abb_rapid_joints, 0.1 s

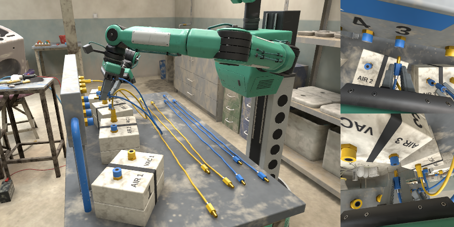R joints 99 24 -102 87 -101 29 23, 744 47 970, 52 63 -58, -77 64 1, 15. L joints 104 28 -98 72 -92 78 -136, 781 183 1004, 34 0 -94, 0 -100 0, 15. Torso joints 533. Base. Camera 853 1073 1270, -32 -88 -36, -94 34 -1
T_ROB_R: MoveAbsJ [98.6,24.4,-102.3,87.4,-100.7,28.6,23.3], vmax, fine, tool0;
T_ROB_R: g_MoveTo 15.3;
T_ROB_L: MoveAbsJ [104.4,28.1,-98.1,71.9,-91.8,78.0,-135.7], vmax, fine, tool0;
T_ROB_L: g_MoveTo 15.2;
Set_torso [533.1];
Set_base [0.0,0.0,0.0];

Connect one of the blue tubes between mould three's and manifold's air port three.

T_ROB_R: MoveAbsJ [98.2,24.8,-102.5,88.1,-102.6,28.2,25.2], vmax, fine, tool0;
T_ROB_R: g_MoveTo 0.0;
T_ROB_L: MoveAbsJ [104.2,27.6,-98.0,70.3,-91.6,78.0,-136.8], vmax, fine, tool0;
T_ROB_L: g_MoveTo 0.2;
